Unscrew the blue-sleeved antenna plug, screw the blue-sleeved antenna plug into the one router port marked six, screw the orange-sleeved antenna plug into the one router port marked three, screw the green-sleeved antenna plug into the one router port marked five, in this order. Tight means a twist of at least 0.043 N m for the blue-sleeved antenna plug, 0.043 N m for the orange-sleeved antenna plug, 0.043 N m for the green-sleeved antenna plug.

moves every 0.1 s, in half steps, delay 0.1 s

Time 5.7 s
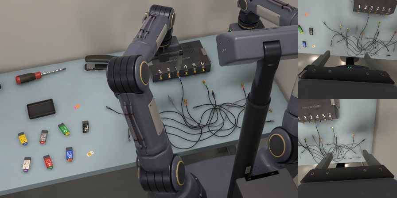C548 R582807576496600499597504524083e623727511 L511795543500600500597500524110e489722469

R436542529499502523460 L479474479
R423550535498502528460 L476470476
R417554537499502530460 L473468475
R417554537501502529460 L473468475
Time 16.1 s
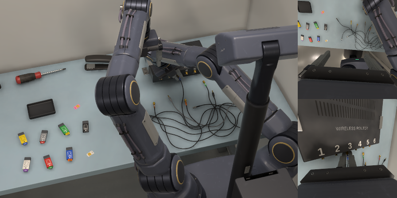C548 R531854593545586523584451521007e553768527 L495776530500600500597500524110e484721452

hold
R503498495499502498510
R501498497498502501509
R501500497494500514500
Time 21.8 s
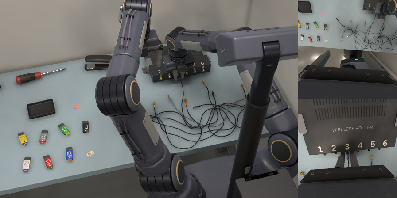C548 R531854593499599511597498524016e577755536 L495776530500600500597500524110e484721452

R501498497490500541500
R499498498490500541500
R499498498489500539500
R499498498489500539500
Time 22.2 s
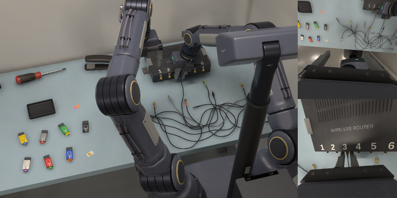C548 R530854593471595504593528524016e593756542 L495776530500600500597500524110e484721452

R501498497491500537484
R502498499494500527500
hold
R499498496501500489500
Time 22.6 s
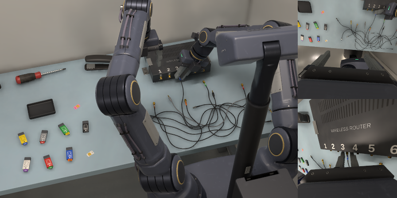C548 R530854593450587499585549521008e604760546 L495776530500600500597500524110e484721452

R501500497506500471500
R501500497511500461500
R501500497511500461500
R501500496511500461500
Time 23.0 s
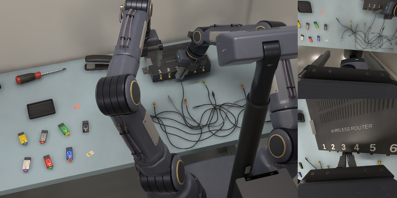C548 R530854593469595503593530523007e590755541 L495776530500600500597500524110e484721452

R503500497510500459500
R503500495510500459500
R503500495509500462500
R505500494510500459500
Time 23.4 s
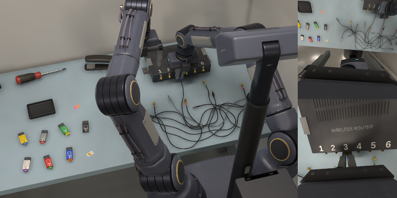C548 R531854593497599510597500524007e574755535 L495776530500600500597500524110e484721452

R505500494510500459500
R505500494510500459500
R504500492508500460500
R506500492508500460500
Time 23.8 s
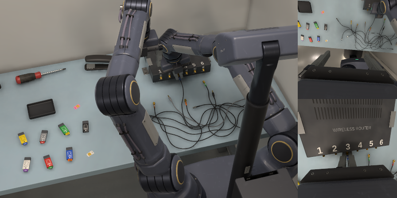C548 R531854593525595518593471523007e560762530 L495776530500600500597500524110e484721452

R506500492509500462500
R505500490505500475500
hold
hold
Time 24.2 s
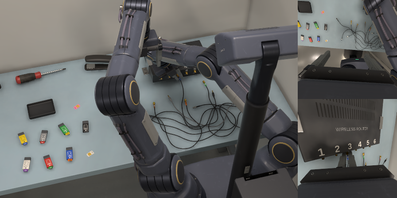C548 R531854593544587523584451521007e552768527 L494776530500600500597500524110e484721452

hold
R504500492497502499510
R503500495497502499509
R503500497495502512500
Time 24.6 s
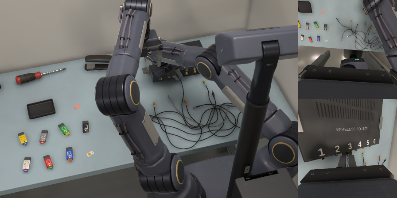C548 R531854593545587523585451521007e552769527 L495776530500600500597500524110e484721452

R501500497493500530500
R502500499489500539500
R502498499489500539500
R499498498489500539500
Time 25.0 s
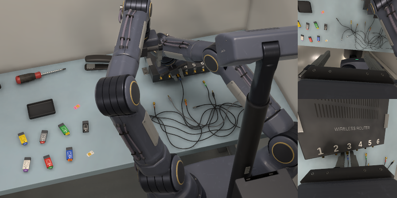C548 R531854593526595517593470523016e563760531 L495776529500600500597500524110e484721452

R499498498490500541500
R499498498490500541500
R499498498489500539500e577486532
R499498498490500541500
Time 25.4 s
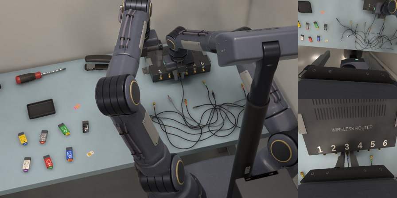C548 R530854593498599510597499525016e577755536 L495776530500600500597500524110e484721452

R502498499490500541500
R501498497490500541500
R499498498489500539500
R499498498489500539500
